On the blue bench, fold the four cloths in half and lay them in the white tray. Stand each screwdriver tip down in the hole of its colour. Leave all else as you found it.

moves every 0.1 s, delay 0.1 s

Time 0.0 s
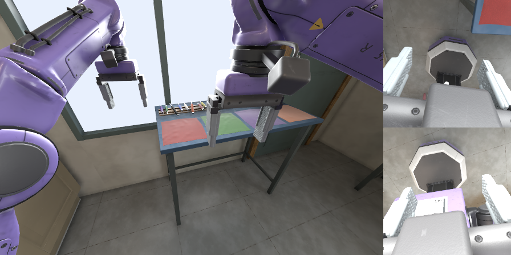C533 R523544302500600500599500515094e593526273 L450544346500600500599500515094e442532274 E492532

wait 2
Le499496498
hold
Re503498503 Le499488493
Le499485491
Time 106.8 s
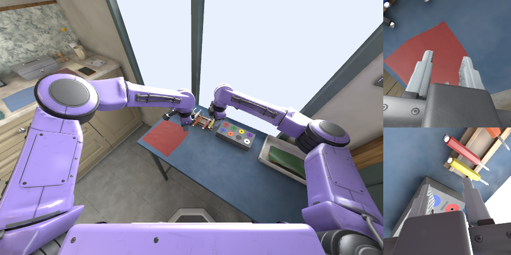C552 R530640367496599516480484597043e594581301 L489640359496599515520516403043e435548301 E500552

R453501484496518501500e467497514 L455501521496518501500
R452501484496520501503e464497513 L455501520496520501500
R453502484495520501500e463496511 L457502519496520501500
R455502484495521501500e462494510 L459502517496521501503
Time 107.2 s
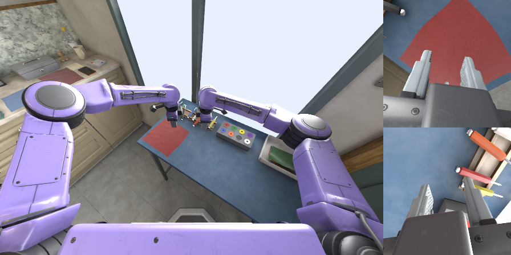C552 R514641361499599512502488599046e584580305 L474641366499599511498511401044e425552301 E500552

R456503485495521501500e462496508 L460504514495521501500
R458503486496521501503e463497506 L462504512495521501500
R460504486496520501500e465499504 L464504509495521501500
R462505486496520501500e466500502 L467505507496520501503
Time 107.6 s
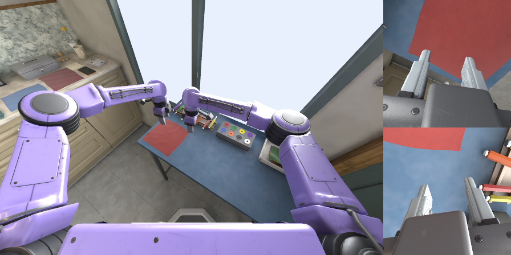C552 R498642356500600506527494596049e571578308 L460642371500600505473505404047e418559301 E500552

R464507487496520501500 L469507505496519501500
R466509488496518501500 L471509504497518500500
R470520489497514501500 L475519502498514500500
R475530491499509500500 L479530500499509500500
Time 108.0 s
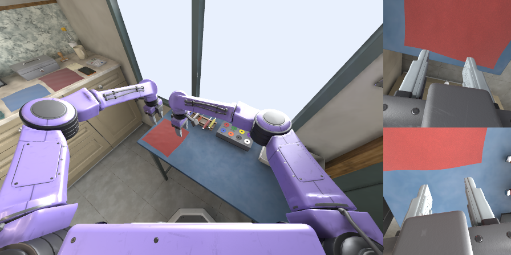C552 R486644351500600501549499587049e558578308 L449645372500600501451501413050e413563301 E500552

R481533493500505500500e480519496 L484533499500505501500
R486529496501503500500 L489529499500503500500
R492518497 L494518499
L498508499500501500500
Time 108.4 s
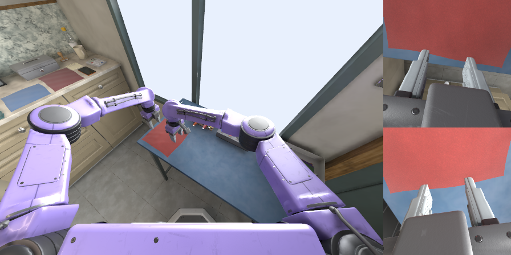C552 R479655349501600500555500583049e550584306 L443655372500600500445500417050e412569301 E500552

R500501500
hold
hold
hold
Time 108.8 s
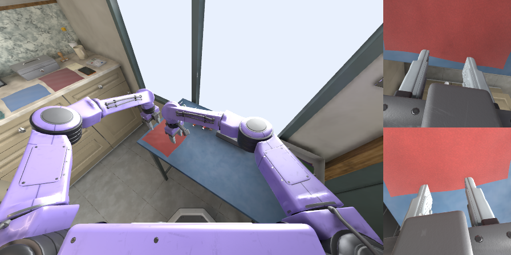C552 R478656348500600500555499583049e549585306 L443656372500600500444500417050e411570301 E500552

hold
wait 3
R499504499 L500505500
R499510498 L500510499
R499516497 L500516497e498510499
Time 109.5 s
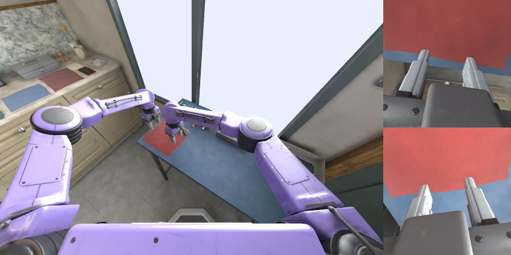C552 R478657348500600501555499583049e549585306 L443657372500600500444500417050e411570301 E500552

R500519497 L500518497
R500517498 L500517497
R500513499 L500513499
R500509499 L500510499
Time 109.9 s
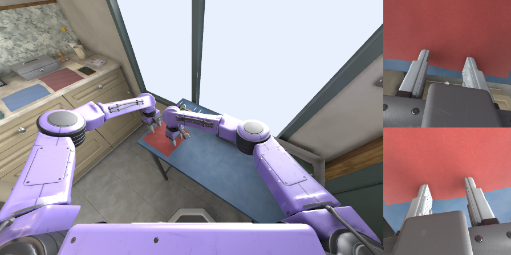C552 R478663348501600500555499583049e548588306 L443663371500600500444500417050e412574301 E500552

R500506499 L500507500
R500504499
hold
hold
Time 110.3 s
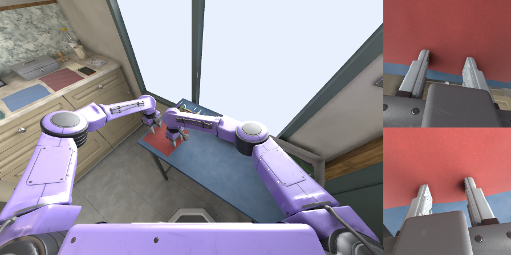C552 R478665348500600501555499583049e548589306 L443665371500600500444500417050e412575302 E500552

R500502500499500500496 L500503500500500500494
hold
hold
R500501501
R500501501500500500494 L499503500500500500495
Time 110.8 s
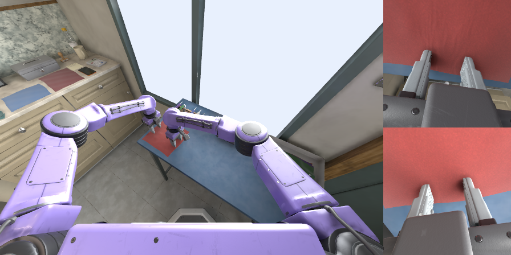C552 R478665348500600500555500583045e547589306 L443665371500600500444500417044e412575302 E500552

hold
hold
hold
R500501501500501500495 L500503500500500500495
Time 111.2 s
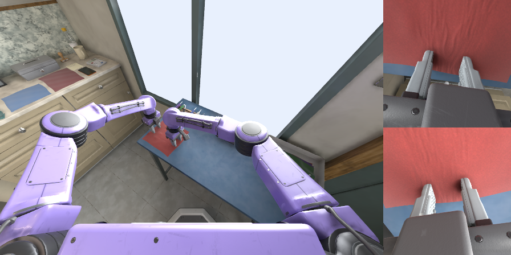C552 R478665348500600500555500583039e547589306 L443665371500600500444500417039e412575302 E500552

hold
hold
hold
R500501501500500500495 L500503500499500500494
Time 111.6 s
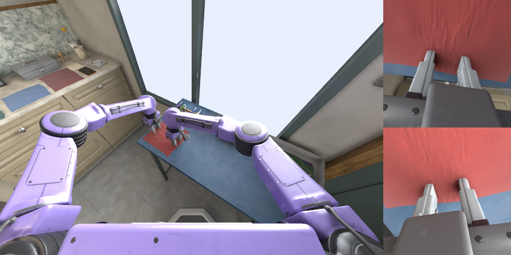C552 R478665348500600500556500583034e547589306 L443665371500600501444500417035e412575302 E500552

hold
hold
hold
R500501500500500500495 L500503500500500499495
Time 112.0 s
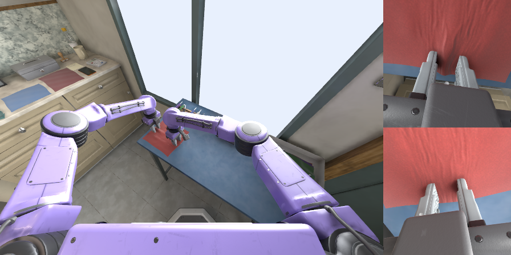C552 R478665348500600500556500583029e547589306 L443665371500600500444500417029e412575302 E500552

hold
hold
hold
R500501501500500500495 L499503500500500500495
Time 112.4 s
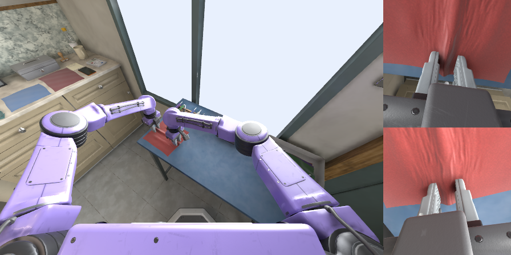C552 R478665348500600500556500583024e547589306 L443665371500600500444500417024e412575302 E500552

hold
hold
hold
R500501501500499500493 L500503500500500500493
hold
